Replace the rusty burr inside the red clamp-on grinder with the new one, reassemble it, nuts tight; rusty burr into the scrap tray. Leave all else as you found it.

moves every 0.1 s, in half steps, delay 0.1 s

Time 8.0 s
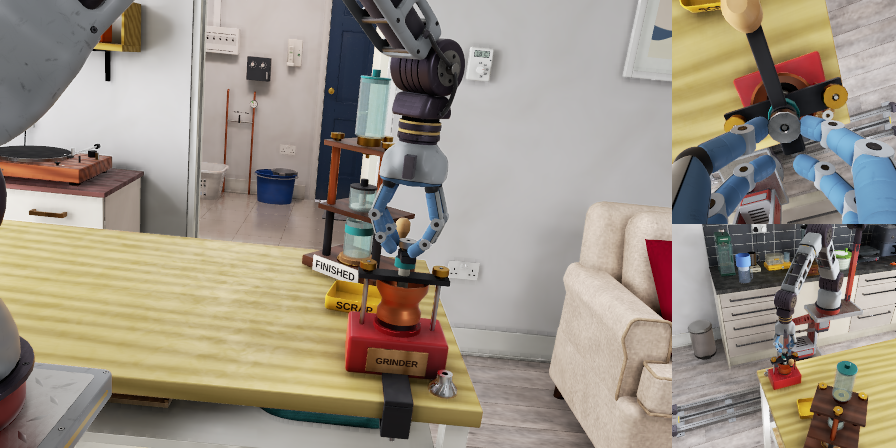C515 R532561462500600500596500470021t518482646i518519646m482509643r482491643e471447410

Rt500521490i500469485m500480489r500520489
Rt500524490i500467484m500482491r500518491
Rt500523490m500483491
Rr500517491
hold
R500500500502498499500
R502500499500486500500
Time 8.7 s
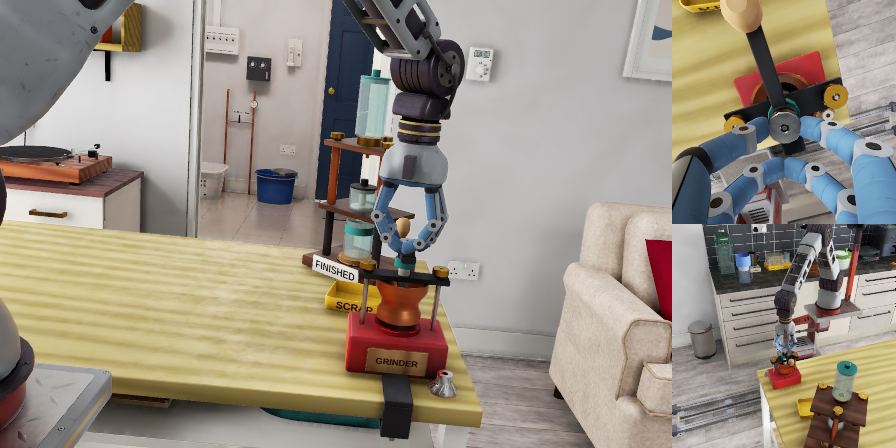C515 R532561462500600500596500470020t519483646i518519646m482505641r482495642e471447410

R504500499500476500500
R506500500500470500500
R506500500500470500500
R504500501500468500500
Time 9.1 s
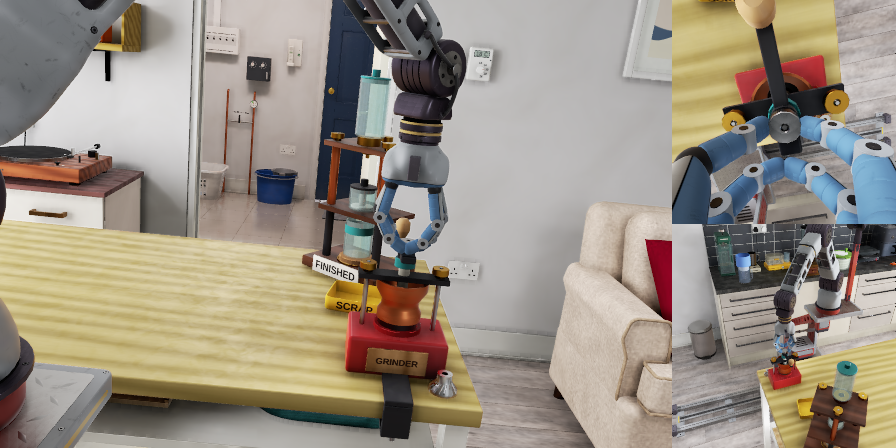C515 R533561462500600500599500486020t520483646i518519646m482505641r482495642e471447410

R504500501500468500500t499518492i500474489m500487493r500513493
R504500501500468500500t499506498i500491497m500495498r500505498
R505500502500470500500t500499500i500499500m500501500r500499500
R503500501500480500500i500501500
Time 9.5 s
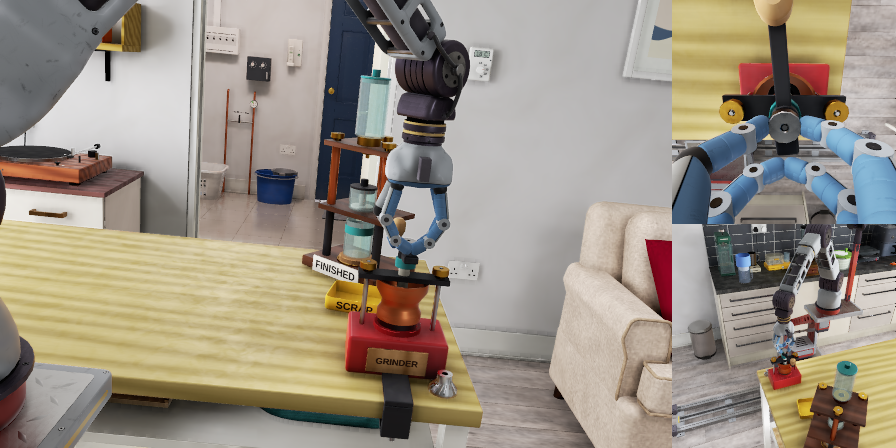C515 R534561462500600500600500508022t520482647i518520647m482506642r482494642e472447410

R502500499t500499500
R499498496i500500499m500501500r500499500
R501498496t499498500i500502500m500502500r500498500
R501496496t499494500i500506500m500510502r500489502
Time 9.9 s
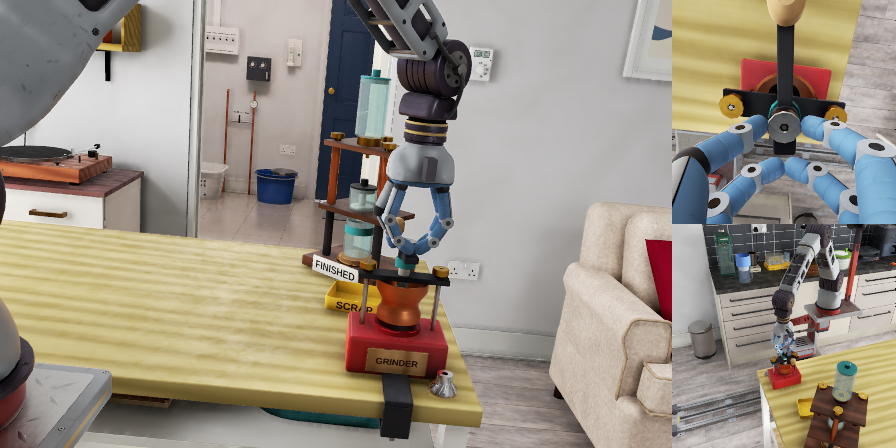C515 R534561462500600500599500514026t520480647i518522647m482508642r482493642e472447410

R499496496t499493499i500507499m500514503r500486503
R482498498t499496500i500504500m500514504r500486504
R468500505i500501500m500510503r500490503
R469498537i500498500
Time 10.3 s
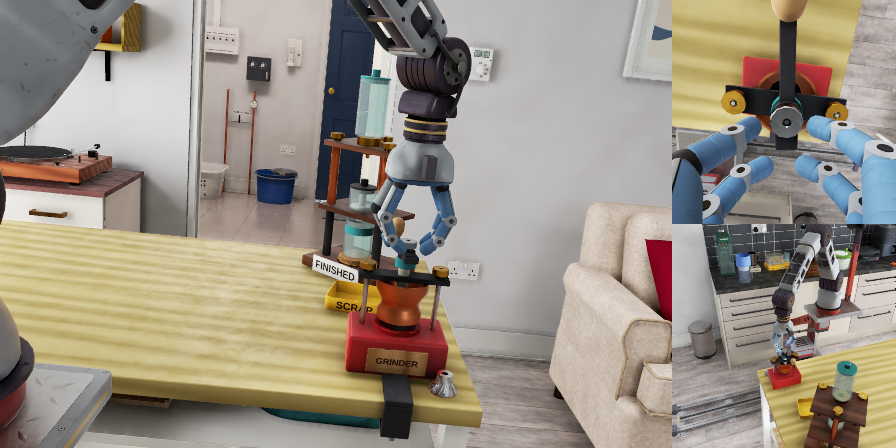C515 R533560461499600500599501514038t519474646i518528646m482519645r482481645e471447410

R481500571i500493500m500503501
R501502580i500488499r500498500
R526498565i500495500
R536502536502496499500i500499500
